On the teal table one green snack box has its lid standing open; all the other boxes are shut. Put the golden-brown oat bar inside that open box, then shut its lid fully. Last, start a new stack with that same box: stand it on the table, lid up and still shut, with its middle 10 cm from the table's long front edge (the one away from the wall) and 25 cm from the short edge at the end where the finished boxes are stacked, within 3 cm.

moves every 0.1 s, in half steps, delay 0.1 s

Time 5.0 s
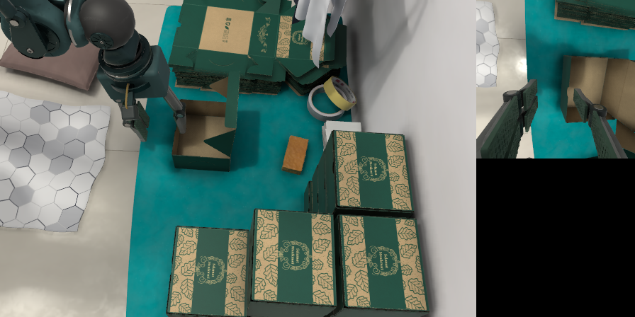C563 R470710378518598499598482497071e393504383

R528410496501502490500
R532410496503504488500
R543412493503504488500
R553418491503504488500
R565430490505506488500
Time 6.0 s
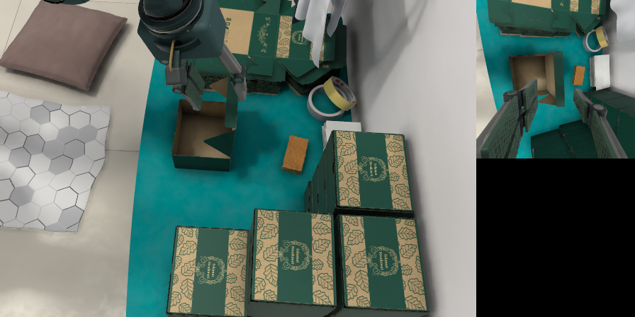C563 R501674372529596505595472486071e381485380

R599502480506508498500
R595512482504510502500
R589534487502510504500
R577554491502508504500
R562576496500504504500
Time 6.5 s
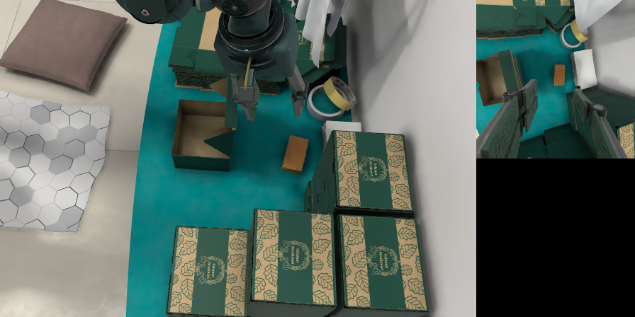C563 R526678367524597507595478477071e390501377

R544588501500502504500
R530592504500502504500
R518584505500500504500
R514566505500500502500
R508546502
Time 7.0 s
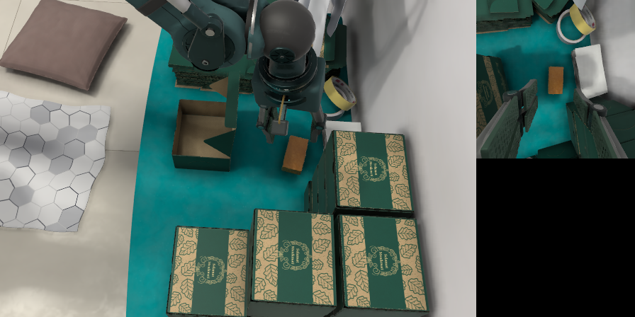C563 R536702368517598507596485476071e402530376

R502522502500500500500
hold
R500500500
hold
R502504500
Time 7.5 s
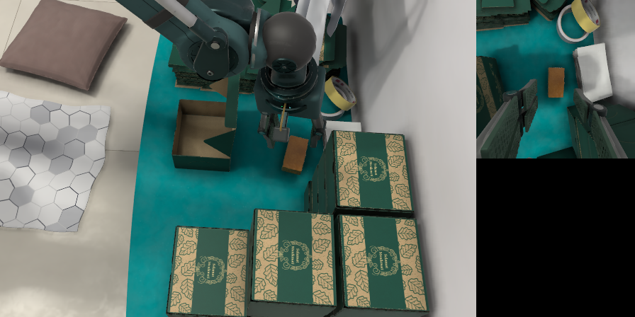C563 R537705368517598507596485476071e403533376

R504516500498502500500
R508534502
R510550503
R512558501
R510554503500502498500
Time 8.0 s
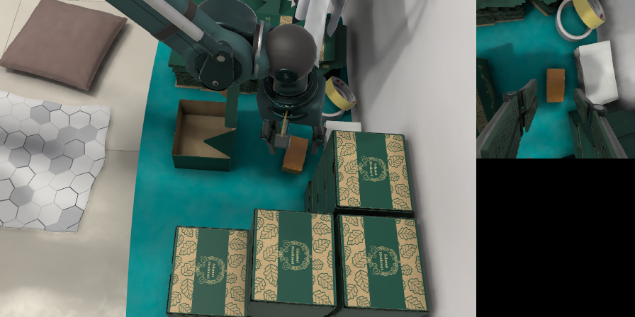C563 R539715369517598506596485475071e406543377

R508546502
R506536502
R506528502
R502514500
hold
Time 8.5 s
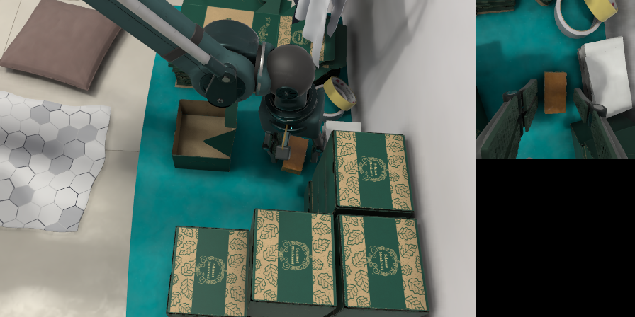C563 R541724369518598506595484474071e407552377

R500498500
R500500500500500500466
hold
hold
hold
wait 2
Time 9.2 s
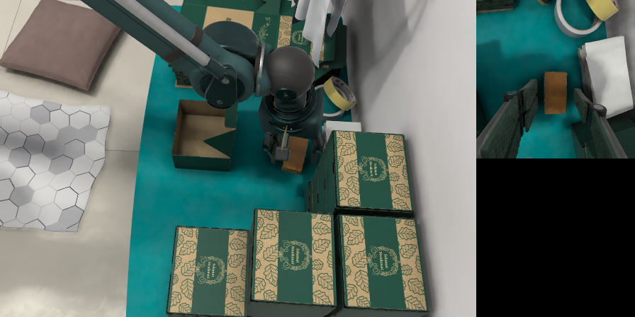C563 R540724369518598506595484474066e407552377

hold
hold
hold
hold
R498478500500502500492
R492452498500506498500
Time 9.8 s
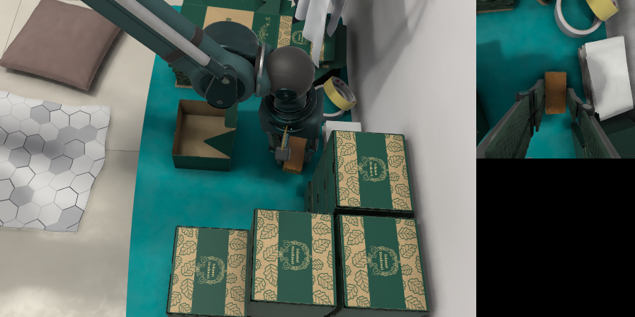C563 R540724369518598506595484474043e407552377

R486426495500510498500
R484414495502512498500
R482404495502514498500
R482404493502514498500
R480402495502516498500
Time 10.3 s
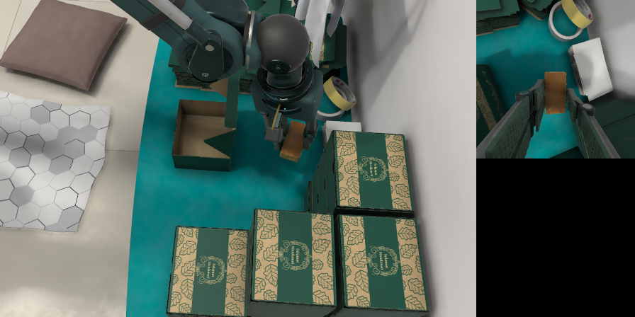C563 R537704368521598505592482465042e403530377

R476406497502518498500
R464408502504524496500
R452416505506532496500
R435432512506540496500
R423452519508548496500
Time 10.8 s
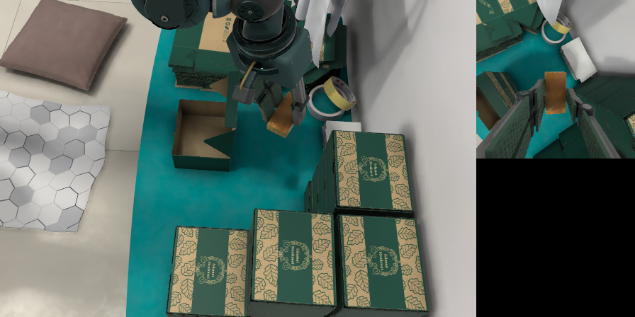C563 R526676368526596503579480441042e389498379

R412472525510554497500
R406488524512554501500
R404502524514552505500
R404514522513550509500
R409532520513548513500
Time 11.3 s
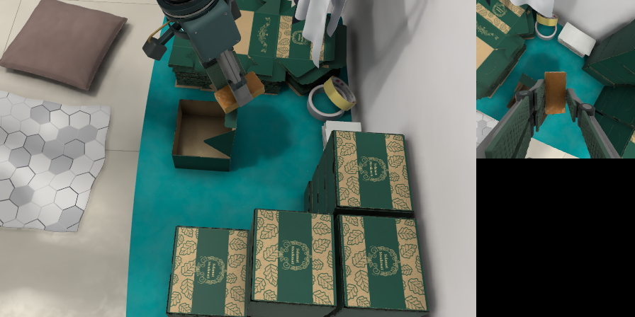C563 R503670374531595499543485411042e380484383

R419548517513546517500
R447572513511540519500
R473590508509532521500
R500596504507522520500
R514588501503514516500
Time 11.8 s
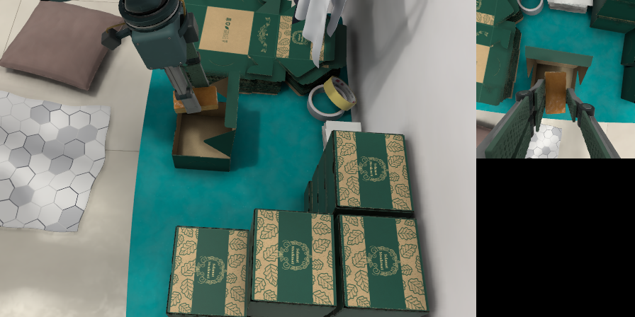C563 R485689378518598499503498400042e387494384

R516568499501508512500
R512544501502506506500
R506522500
R502506500500500500500
hold
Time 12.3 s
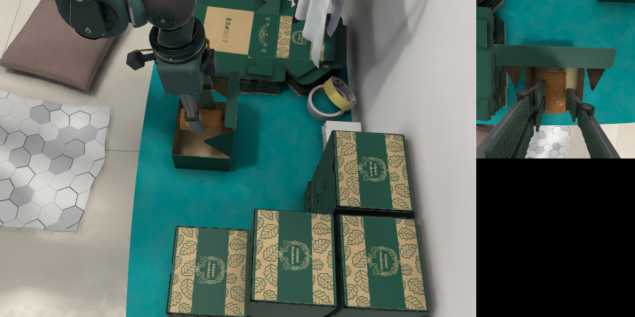C563 R488702378511599499496500400042e393505384

hold
R500520502
R502542502500502500500
R504560502
R502566502
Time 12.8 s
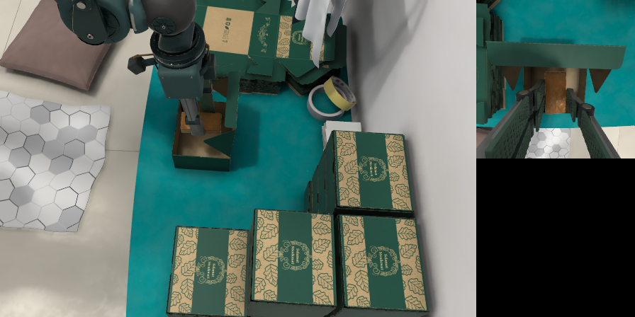C563 R488708378511599499495500400042e396512384

R502562500
R500548500
R500534500
R500526500500500502518
hold
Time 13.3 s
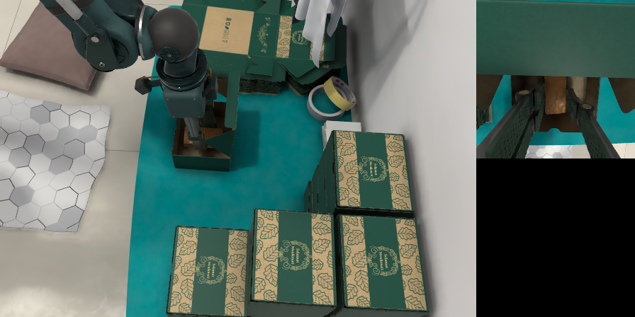C563 R489723378511599499495500400042e401523384

R500504500
hold
hold
hold
hold
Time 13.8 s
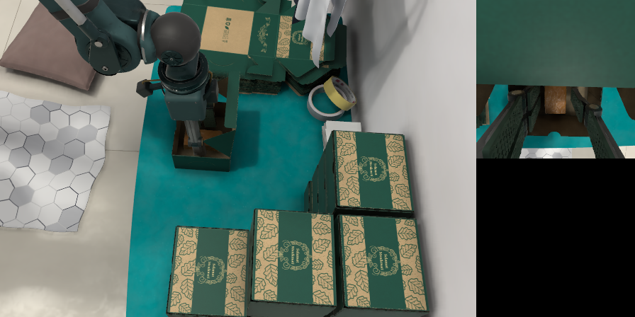C563 R489724378510600499495499400060e401523384

hold
R500476500
R500450500
R498424500500500498500
R500410500
R504400500500500494500
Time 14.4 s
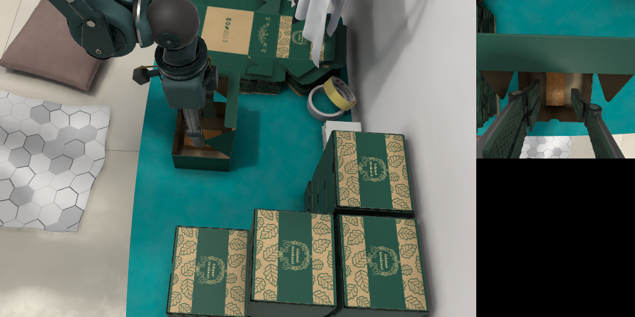C563 R489711378510599499495500400061e398514384

R508400498501500488500
R508398498501500484500
R516400499499500482500
R534408498499500480500
R556424497499500476500
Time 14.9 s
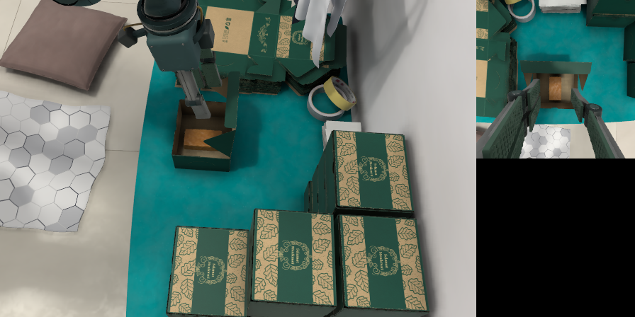C563 R493680378524597499495500400060e383488385

R580452495500500474500
R593482494499500476500
R587508493499500480500
R566522496499500482500
R536534498
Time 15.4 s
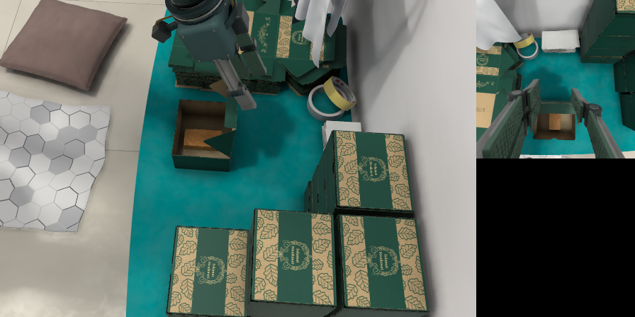C563 R515676377540592499495501400060e386492384

R508542500
R480530501498500496500
R458516501
R446516503
R444528503
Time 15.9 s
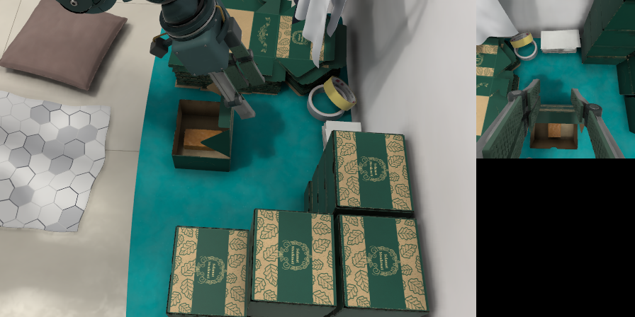C563 R510683377543590498495500400060e388494384

R438538502
R436546502
R442554502
R452560503
R466562502
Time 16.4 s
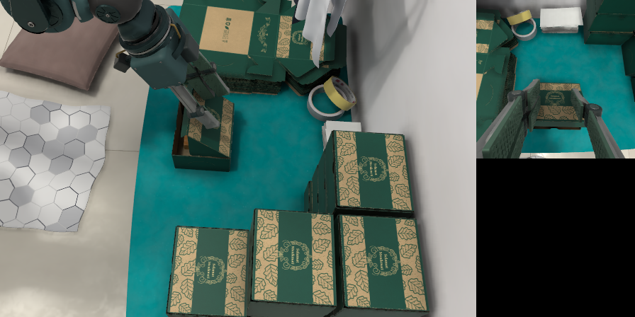C563 R493695378544590498495500400060e389497384

R480556501
R490542499
R496530500
R498522500
R500518500
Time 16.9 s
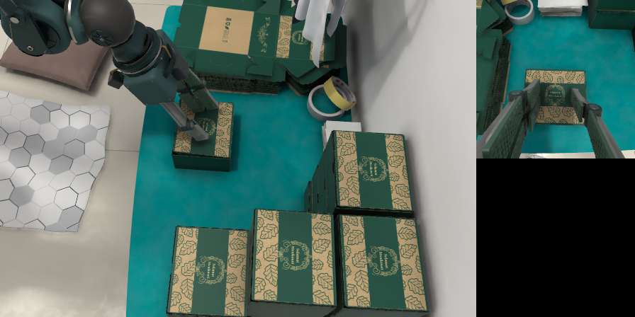C563 R489707378543590498495500400060e394507384

R500508500
hold
hold
R500488500
R498478500500500500540
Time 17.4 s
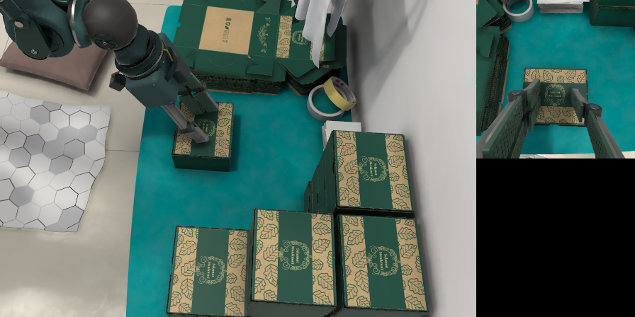C563 R489709378542591498495500400060e395508383

R492482502500500504540
R490496501500500508540
R494500502500500506540
R498500500500500502540
R500500500500500500540
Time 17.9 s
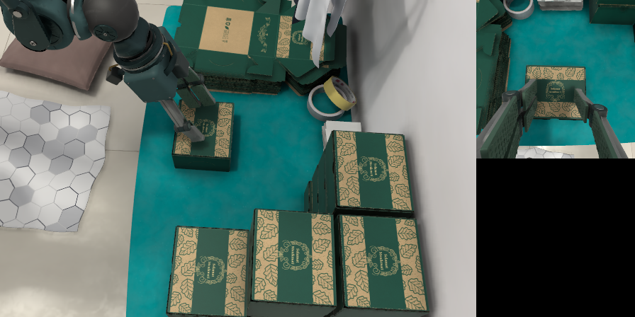C563 R487706378539592498495500400083e393505384

R500500500500500500540
R500500500500500500540
R500500500500500500538
hold
hold
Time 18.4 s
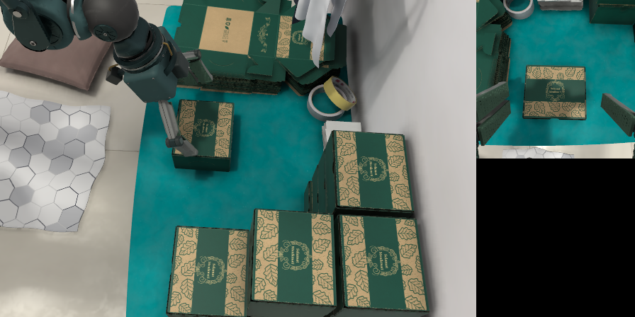C563 R487706378539592498495500400164e393505384

hold
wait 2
R510516499500500498500
R518532499500502498500
R524544499500502498500
R524546499
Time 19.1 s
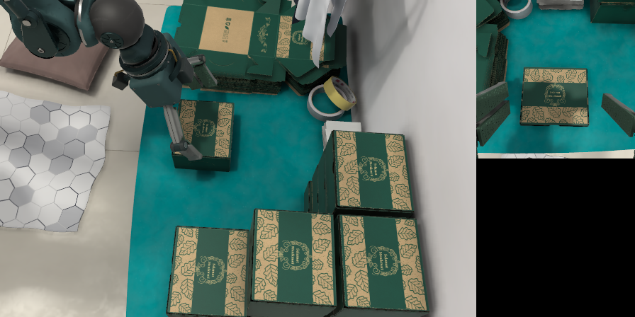C563 R490712378540592498494500400164e396511384

R522548499500500498500
R516540499
R512530499
R510522499
R506512500
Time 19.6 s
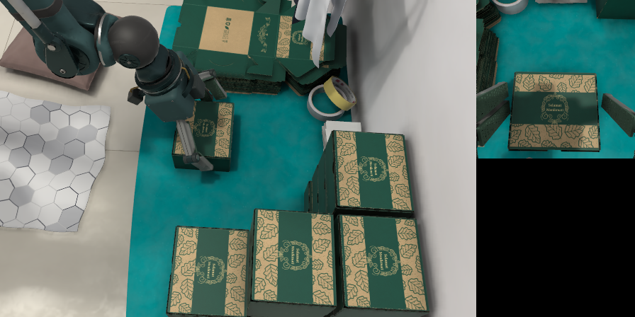C563 R495722378541591498494500400164e400521383

R502504500
hold
R500500500500500500471
hold
hold
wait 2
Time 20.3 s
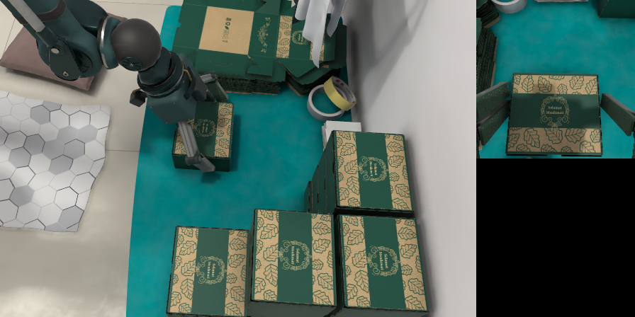C563 R495723378541591498494500400144e401522384

hold
hold
R500500500500500500494
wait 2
R498480496
R497460488
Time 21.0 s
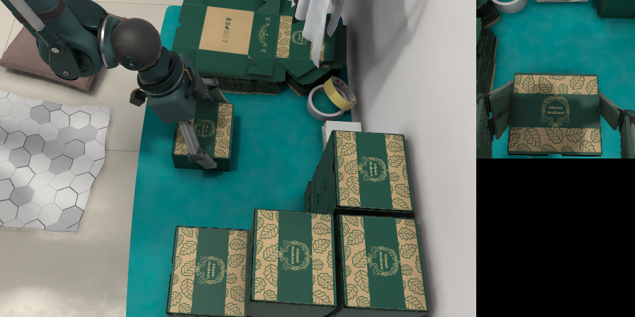C563 R495722378541591498494500400138e400521383

R486452463
R478462437500498500500
R471476418
R467494410500498500500
R468500408500498500500
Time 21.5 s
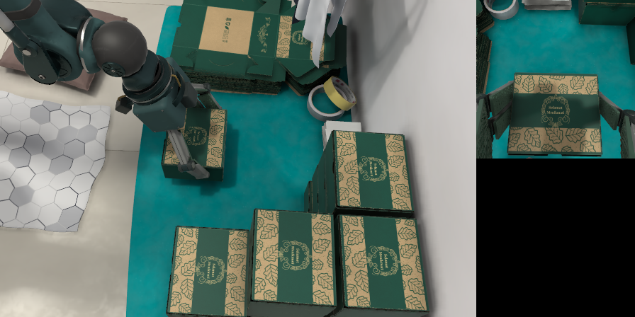C563 R490713362541591499496500400138e395512371

R467502410
R471510420500498502500
R476518436
R486528459
R495532484
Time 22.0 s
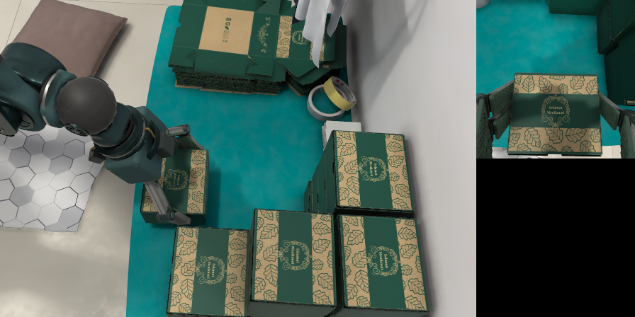C563 R482715342541591500498501400138e393514357

R498522496
hold
hold
R502500500
hold
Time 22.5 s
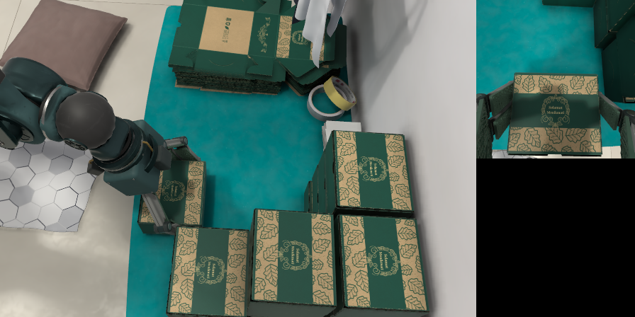C563 R482719340540591499498500400138e394517356

hold
R498508502
R496516502498500500514
R498512500
R500502500500500500500
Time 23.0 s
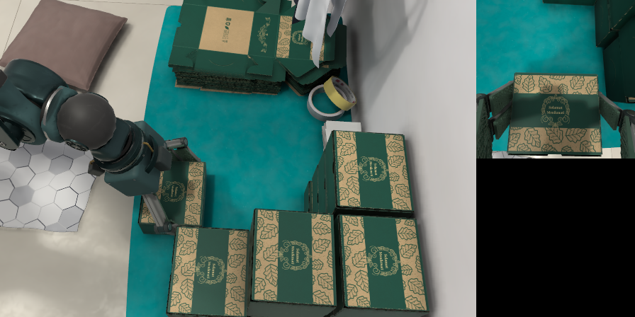C563 R481722340541591499498500400138e395520356

hold
hold
hold
R490480499
R480456501
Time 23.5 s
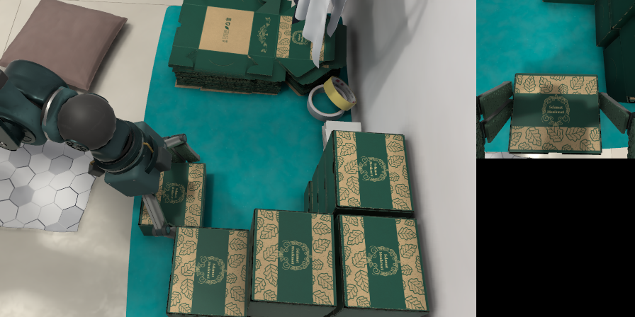C563 R481720340541591499498500400152e394518356

R470432502
R464420502
R462416500
R466422500
R474438502
